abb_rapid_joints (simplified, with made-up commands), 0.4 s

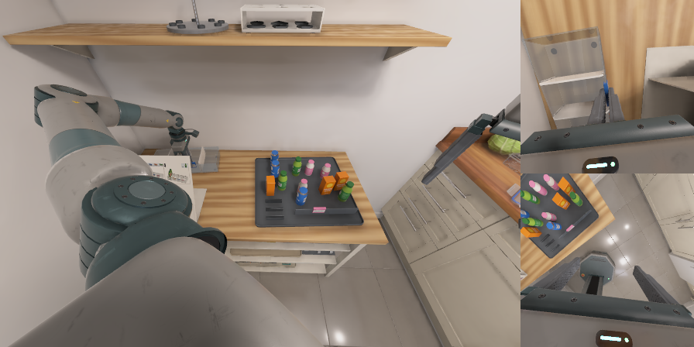R joints 120 28 -97 107 -62 90 -102, 515 -86 456, 0 0 -100, 0 -100 0, 128. L joints 57 96 -92 80 -79 57 -60, 318 798 72, 0 0 -100, -65 -76 0, 8. Torso joints 812. Base. Head 45 47. Camera 111 59 717, 48 48 -73, 71 -71 0
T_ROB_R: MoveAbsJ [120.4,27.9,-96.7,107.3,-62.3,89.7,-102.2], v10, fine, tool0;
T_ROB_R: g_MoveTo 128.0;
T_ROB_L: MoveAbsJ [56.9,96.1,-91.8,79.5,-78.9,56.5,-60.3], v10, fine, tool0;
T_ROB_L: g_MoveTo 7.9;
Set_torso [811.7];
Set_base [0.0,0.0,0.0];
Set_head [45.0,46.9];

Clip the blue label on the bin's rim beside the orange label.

T_ROB_L: MoveAbsJ [56.4,95.3,-92.2,79.0,-79.1,55.9,-60.0], v20, fine, tool0;
T_ROB_L: g_MoveTo 0.0;
Set_head [44.9,46.8];
